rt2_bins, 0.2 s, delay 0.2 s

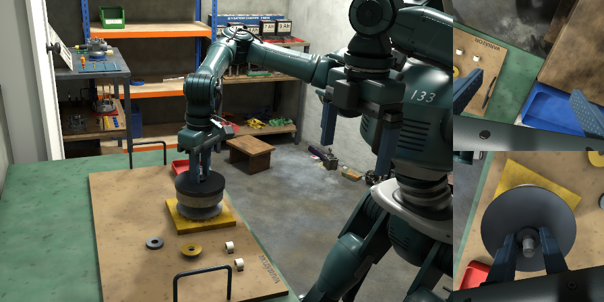R 482 -212 124, 0 0 -100, 88 48 0, 29. L 402 166 325, 1 0 -100, 0 100 0, 110. Base. Camera 884 618 599, -45 -79 -41, -88 48 4

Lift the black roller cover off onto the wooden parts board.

0 128 128 146 128 128 128 252 128 128 128 128 128 128 0 128 128 128
